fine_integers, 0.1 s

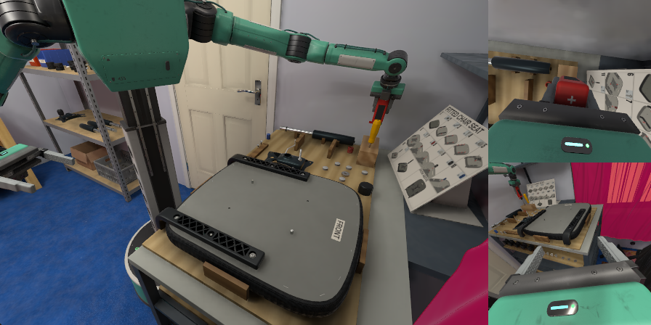R 292 -316 229, 63 73 -27, 76 -65 -1, 110. L 539 851 228, -13 32 -94, 94 35 -1, 42. Base. Camera 947 -195 523, -70 51 -51, 59 80 -1
29171,-31556,22889,-19668,-8913,-14925,11000,53936,85055,22803,-16130,-23279,-2775,4178,0,0,0

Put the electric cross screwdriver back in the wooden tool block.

29168,-31561,22886,-19658,-8900,-14928,11000,53920,84987,20003,-16126,-23280,-2800,3233,-19,-2,-4
